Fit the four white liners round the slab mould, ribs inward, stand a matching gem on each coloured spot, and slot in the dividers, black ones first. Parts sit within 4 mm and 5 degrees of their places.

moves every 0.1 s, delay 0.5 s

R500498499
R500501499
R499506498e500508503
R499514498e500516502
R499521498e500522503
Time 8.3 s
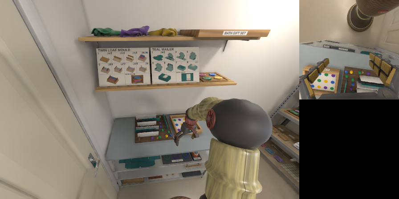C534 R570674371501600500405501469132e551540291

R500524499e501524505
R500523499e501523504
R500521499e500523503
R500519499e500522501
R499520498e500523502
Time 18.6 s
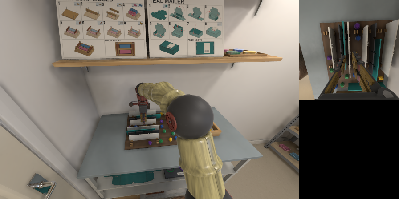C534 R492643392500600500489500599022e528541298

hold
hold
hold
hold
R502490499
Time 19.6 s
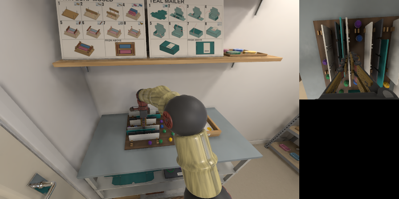C534 R492653392500600500490500599008e527544301

R518471500
R534479500500501500500
R550489499500502500500
R559496499500503500500
R563500499500503499500
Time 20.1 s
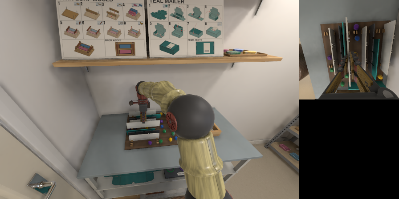C534 R492638392500600500490500600008e528541297

R563501499500503499500
R563501499500503499500
R563501499500503499500
R563501499500503499500
R562501498500503499500
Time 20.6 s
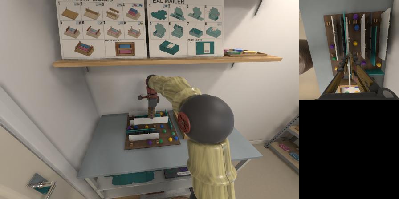C534 R511629392499600500493500600008e535538292

R562501499500503499500
R562501499500503499500
R563501499500503499500
R563501499500503499500
R562500499500503498500
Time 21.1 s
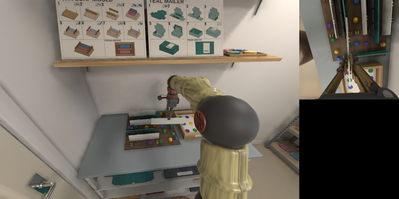C534 R543630392499600500498500600008e543537290

R560501498500503498500
R555500499501503498500
R548500499
R535499499501502498500
R523500499
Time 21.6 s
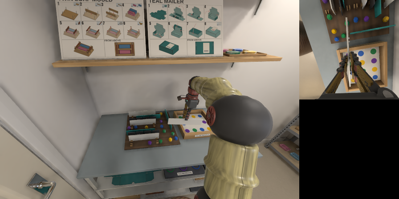C534 R575631391499600500503500600008e552538292

R510499499
R503498499
hold
R499498499
hold
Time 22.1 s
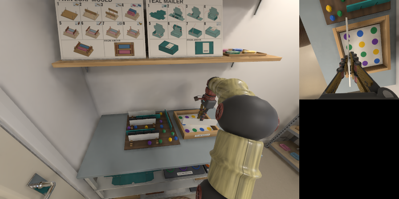C534 R601633390500600500508500600008e560541296

hold
R498498498
R497498498
hold
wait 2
R501511496
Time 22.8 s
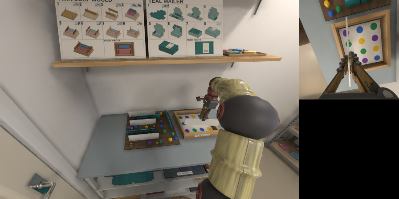C534 R604633391501600500508499600008e561541297

R502524494500501500500
R501526495
R500516497500499500500
R500508492500494500500
R501504486500490500500
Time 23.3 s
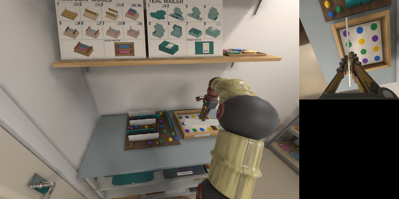C534 R603633391501600500508499600008e561541297

R501502483501488500500
R501503484500488500500
R500506489500492500500
R500510494
R500512497
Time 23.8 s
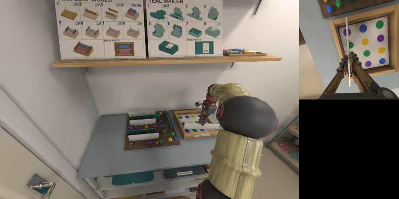C534 R604643389501600500507500600008e561542297

R500512498
R500508498
R500505498
hold
R499500498
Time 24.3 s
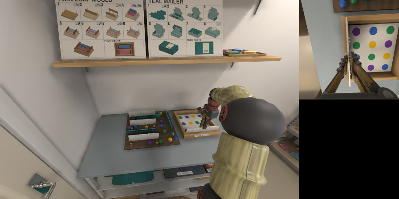C534 R605647383501600501490499599008e561541294

hold
hold
R499498499500500500500
hold
hold
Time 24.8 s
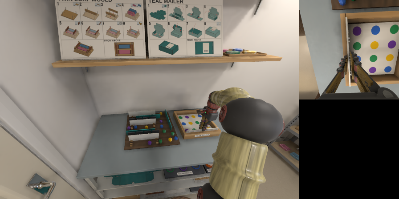C534 R605651383501600501490499599008e562542295

hold
R500498499500500500510
R500498499500500500506
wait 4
R499497498
R499494498
R499489498
R499481498
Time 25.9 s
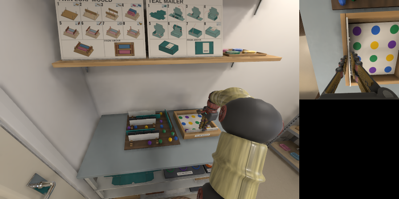C534 R605651383501600501490499599014e562542295

R494475501499500500508
R481473508
R465480515
R450490522
R442498526500500501500
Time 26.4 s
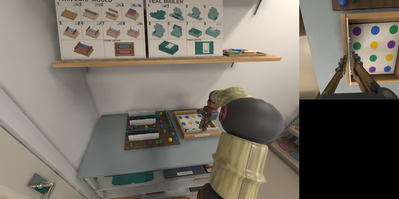C534 R605649383501600501490499599014e561541295

R440502526
R440503526
R440502526
R440502526
R440502526500499501500
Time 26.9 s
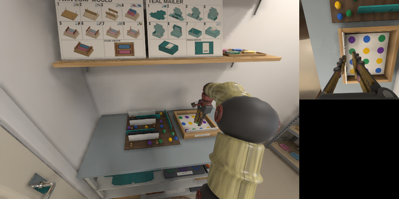C534 R592640389501600500490500599022e557540295

R440503527
R440503527
R441502526
R441502526
R441502527
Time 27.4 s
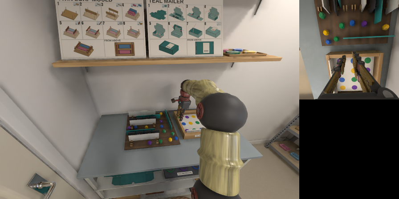C534 R562642403501600500490501599022e549543303

R440503527
R441503527501499500500
R441503527
R443502526
R449502523
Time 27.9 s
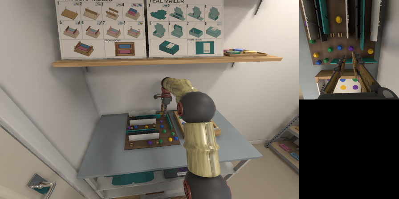C534 R531643417500600499489501599022e539549316

R459501518
R471500513
R483499508
R494499503
hold
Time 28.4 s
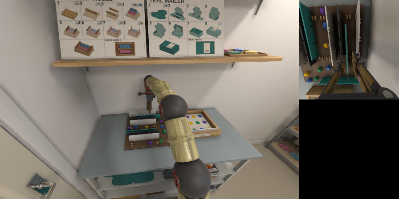C534 R501645432501600499488501599022e525562331

hold
hold
hold
hold
R503499499
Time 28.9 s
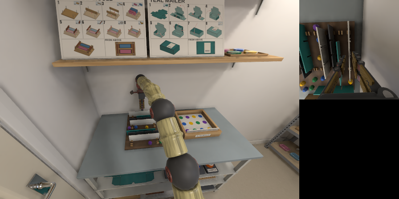C534 R487646438501600500488500599022e518571338

hold
hold
R502498500
hold
hold
R501504499
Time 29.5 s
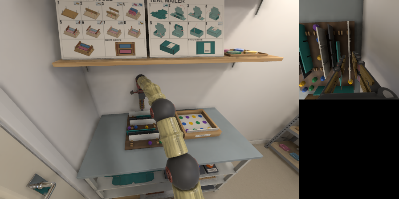C534 R487646438500600500488500599022e518571338

R501511500500501500500
R502516501
R502515500500501501477
R502511499
R501505498
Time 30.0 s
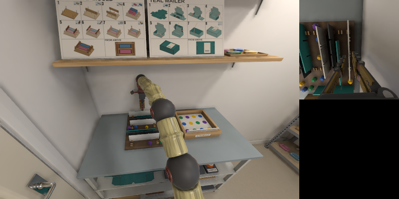C534 R487646438500600500488500599022e518571338

hold
hold
hold
hold
hold
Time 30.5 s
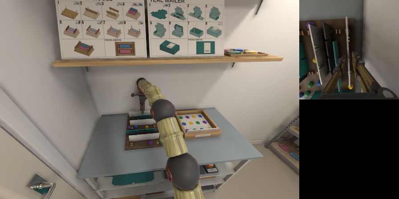C534 R488654439500600500490500599022e518572338

hold
hold
hold
hold
R501497499
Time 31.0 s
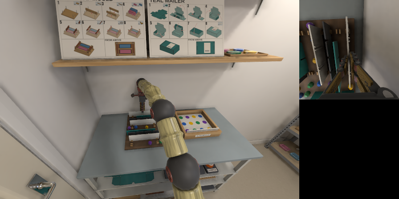C534 R487654439500600500490500599008e518572338

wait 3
R501489499
R501477499
R501458499
R503448498500499500500
R512450495500492500500
R525464491500484500500
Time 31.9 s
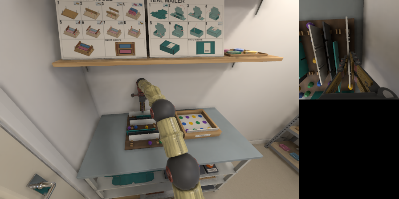C534 R487654439500600500490500599008e518572338

R539481488500475500500
R548493485500469500500
R552499485500466500500
R551499486500465500500
R550500487500465500500
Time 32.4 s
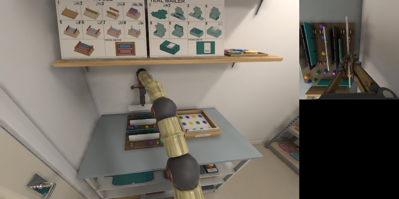C534 R490633438500600500482500598008e519569337

R550500488500464500500
R550499490500464499500
R549499492500465499500
R548500493500465500500
R548500494500464500500
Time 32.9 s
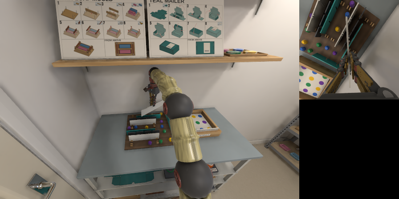C534 R514631431499600500432499573008e530558328

R548499495501464500500
R547499496501465499500
R546499498501465499500
R545499499501464500500
R544500501500464500500
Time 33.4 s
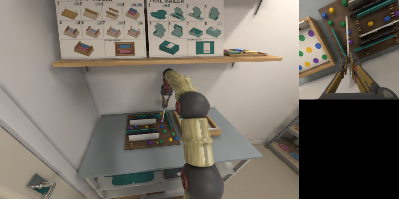C534 R540632427499600500402499518008e541553323

R544500502500465499500
R544500503501465499500
R543499504501464500500
R543499505501464500500
R542499507501465499500
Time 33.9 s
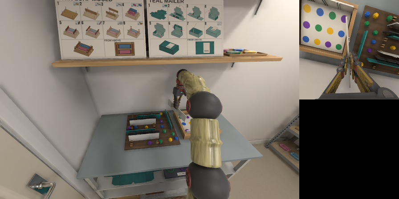C534 R564632426499600500410499456008e550553322

R537499508501468499500
R531499507501472499500
R523499504501480499500
R515499502500487499500
R507497500500493499500
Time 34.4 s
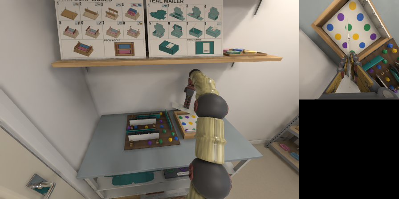C534 R586633429499600500454499411008e560558326

hold
hold
hold
hold
hold
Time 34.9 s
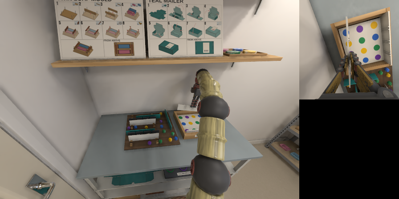C534 R599633432501600500491500400008e566564331

R498499498
hold
R498498498
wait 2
R499511500
R499523500501500499500
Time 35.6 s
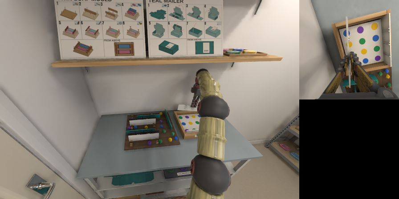C534 R599634432501600500492500400008e567564332

R499526500
R499516500
R499507504500495500500
R498504510500490500500
R498504514500487500500
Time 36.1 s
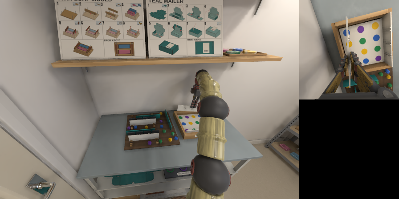C534 R599637432501600500492500400008e567564332

R498504514500487500500
R499506509501492500500
R499509503
R500511499
R500511499
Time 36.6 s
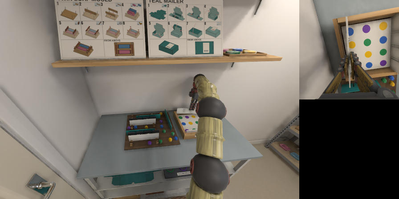C534 R599645436502600500501500400008e567567334

R500508500
R500505500
hold
hold
hold
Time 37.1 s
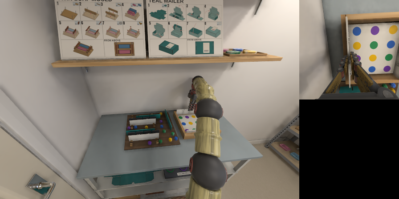C534 R599649439501600501510500401008e567571338

R499498499500500500500
hold
hold
hold
hold
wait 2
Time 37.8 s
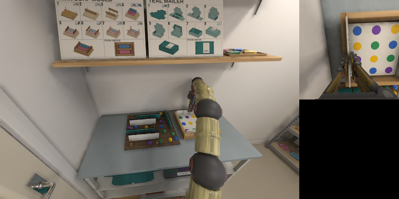C534 R599652439502600500510500401008e567572339

hold
R499498498500500500510
R499498498500500500506
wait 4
R500497499
R500494499
R500490499501500500500
R500481499
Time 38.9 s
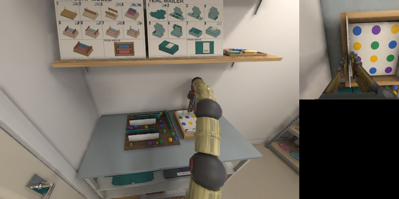C534 R598652439502600500510499401014e567572339

R496475498501500500503
R483473494500500501500
R467478490
R452487486
R443496483
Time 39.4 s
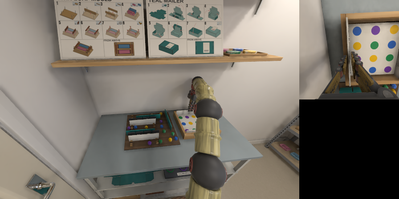C534 R598650439502600500510500401014e567572338

R438501482
R438502482
R439502482
R440502482499500501500
R439501483
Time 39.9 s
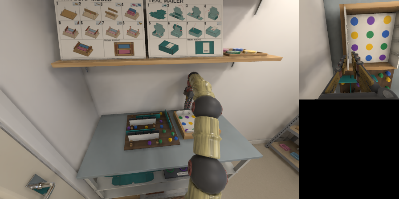C534 R584641435501600500510500401017e561565333

R439502483
R439502483
R439501482
R439501482
R439502482
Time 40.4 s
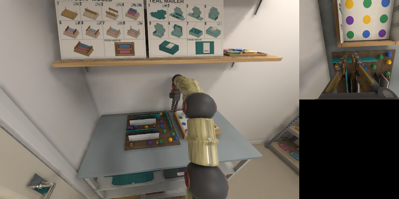C534 R553643427501600500510500401017e548555324

R440502482500501501500
R441502483
R446502484
R455501487
R468500490
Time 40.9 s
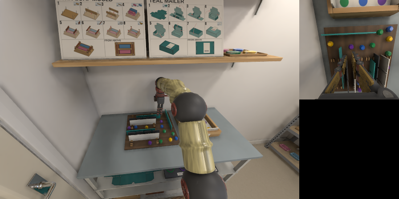C534 R521644419501600500510500401017e536551318

R480499494
R491499497
hold
hold
R502499499
